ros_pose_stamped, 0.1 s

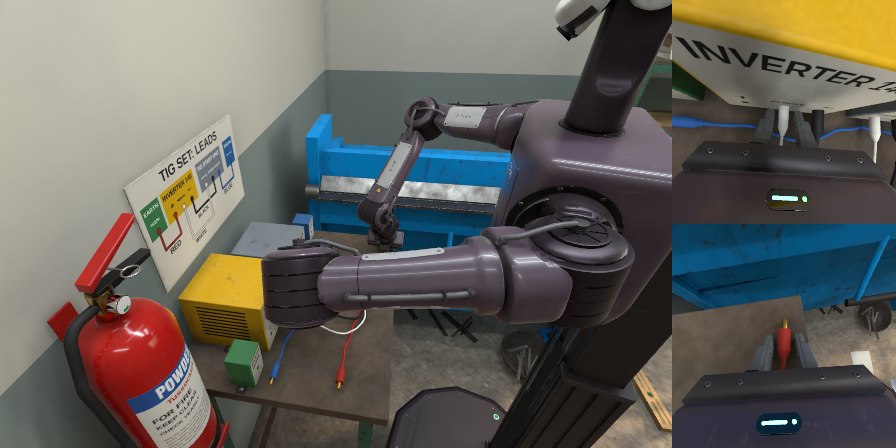R 411 -310 16, 10 -58 -81, -98 -18 0, 31. L 559 112 45, 58 0 -82, 24 -95 17, 27. Base. Camera 182 605 756, 34 -75 -57, -91 -41 -1
right_pose: {position: {x: 0.4110, y: -0.3096, z: 0.0157}, orientation: {x: 0.730, y: -0.609, z: 0.238, w: 0.200}}
right_gripper: {position: 0.0311}
left_pose: {position: {x: 0.5586, y: 0.1123, z: 0.0454}, orientation: {x: 0.942, y: 0.144, z: 0.301, w: 0.045}}
left_gripper: {position: 0.0273}
base: {forward: 0.0000, left: 0.0000, turn_left: 0.000}

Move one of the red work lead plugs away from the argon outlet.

right_pose: {position: {x: 0.4109, y: -0.3094, z: 0.0158}, orientation: {x: 0.730, y: -0.609, z: 0.238, w: 0.199}}
left_pose: {position: {x: 0.5582, y: 0.1122, z: 0.0448}, orientation: {x: 0.942, y: 0.143, z: 0.300, w: 0.046}}
left_gripper: {position: 0.0503}
base: {forward: -0.0001, left: 0.0002, turn_left: 0.000}
